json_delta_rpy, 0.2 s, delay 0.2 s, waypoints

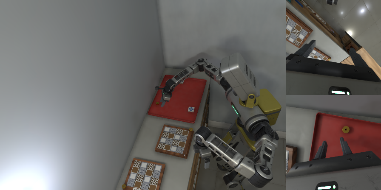R 484 -430 68, 41 -5 -91, -14 -99 -1, 42. L 401 221 298, 0 0 -100, 0 100 0, 110. Base. Camera 649 830 1466, -2 -71 -71, -97 19 -16

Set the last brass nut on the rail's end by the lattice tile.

{"right": {"position": {"x": 27.7, "y": -56.4, "z": -6.0}, "rotation": {"roll": -1.4, "pitch": -5.8, "yaw": 16.5}}, "left": {"position": {"x": 0.4, "y": 0.7, "z": -0.3}}, "base": {"forward": -0.2, "left": 0.1, "turn_left": 0.0}}
